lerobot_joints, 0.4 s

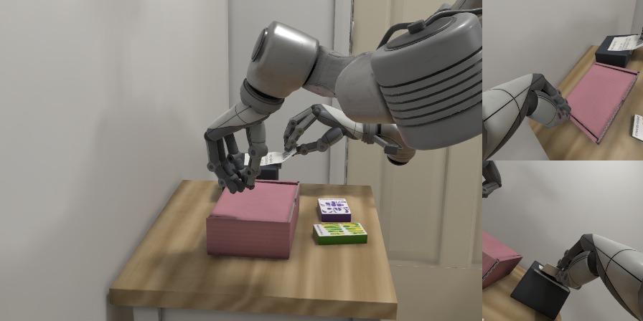R joints -5 67 -57 112 -75 -67 131, 459 -371 104, 78 -11 -61, 61 -9 79, 0, tips 17 44 133, 24 55 135, 6 58 135, -11 52 130. L joints 61 31 -77 107 42 -61 59, 577 -68 131, -14 -5 -99, -79 61 8, 0, tips 18 -44 133, 25 -55 135, 7 -54 135, -11 -55 131. Torso joints 806. Camera 644 935 449, -6 -96 -27, -100 6 0
{"right_j1.pos": -5.2, "right_j2.pos": 66.8, "right_j3.pos": -56.8, "right_j4.pos": 111.6, "right_j5.pos": -75.2, "right_j6.pos": -67.2, "right_j7.pos": 131.2, "right_grip.pos": 0, "right_thumb_x.pos": 17.5, "right_thumb_y.pos": 43.8, "right_thumb_z.pos": 133.4, "right_index_x.pos": 24.5, "right_index_y.pos": 55.4, "right_index_z.pos": 135.2, "right_middle_x.pos": 6.1, "right_middle_y.pos": 57.9, "right_middle_z.pos": 134.6, "right_ring_x.pos": -11.2, "right_ring_y.pos": 52.4, "right_ring_z.pos": 130.2, "left_j1.pos": 60.9, "left_j2.pos": 30.9, "left_j3.pos": -76.8, "left_j4.pos": 107.5, "left_j5.pos": 41.6, "left_j6.pos": -61.4, "left_j7.pos": 59.2, "left_grip.pos": 0, "left_thumb_x.pos": 17.6, "left_thumb_y.pos": -44.2, "left_thumb_z.pos": 133.4, "left_index_x.pos": 25.3, "left_index_y.pos": -55.0, "left_index_z.pos": 135.3, "left_middle_x.pos": 6.5, "left_middle_y.pos": -54.3, "left_middle_z.pos": 135.2, "left_ring_x.pos": -11.1, "left_ring_y.pos": -55.5, "left_ring_z.pos": 131.1, "t1.pos": 806.2}

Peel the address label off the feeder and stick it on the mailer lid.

{"right_j1.pos": -4.6, "right_j2.pos": 70.7, "right_j3.pos": -54.1, "right_j4.pos": 122.3, "right_j5.pos": -68.3, "right_j6.pos": -68.1, "right_j7.pos": 122.7, "right_grip.pos": 0, "right_thumb_x.pos": 16.6, "right_thumb_y.pos": 57.2, "right_thumb_z.pos": 128.1, "right_index_x.pos": 23.5, "right_index_y.pos": 47.4, "right_index_z.pos": 132.2, "right_middle_x.pos": 6.6, "right_middle_y.pos": 54.0, "right_middle_z.pos": 132.6, "right_ring_x.pos": -11.1, "right_ring_y.pos": 51.6, "right_ring_z.pos": 129.9, "left_j1.pos": 61.0, "left_j2.pos": 30.9, "left_j3.pos": -76.8, "left_j4.pos": 107.4, "left_j5.pos": 41.7, "left_j6.pos": -61.3, "left_j7.pos": 59.2, "left_grip.pos": 0, "left_thumb_x.pos": 17.8, "left_thumb_y.pos": -46.9, "left_thumb_z.pos": 132.5, "left_index_x.pos": 24.7, "left_index_y.pos": -52.8, "left_index_z.pos": 134.5, "left_middle_x.pos": 6.5, "left_middle_y.pos": -54.1, "left_middle_z.pos": 135.3, "left_ring_x.pos": -11.1, "left_ring_y.pos": -54.8, "left_ring_z.pos": 131.1, "t1.pos": 805.4}
